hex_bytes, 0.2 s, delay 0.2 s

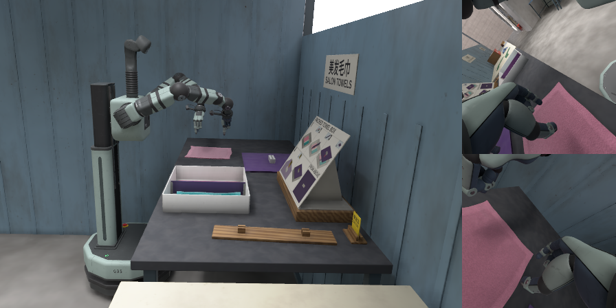R -25 403 2001, -1 100 0, 3 0 100, 26, tips 13 12 104, 13 66 105, 5 36 62, -9 34 55. L -187 403 2009, 0 100 -1, 4 1 100, 26, tips 13 -13 104, 12 -66 105, 5 -37 62, -9 -34 55. Base. Camera 1329, 1 26 97, 100 -3 0

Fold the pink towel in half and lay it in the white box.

8147E595B7FD7FE81F8888007BC8008008448008008008008008008008197E395E80080080088D8008458008007BB800800800800800800800800800800
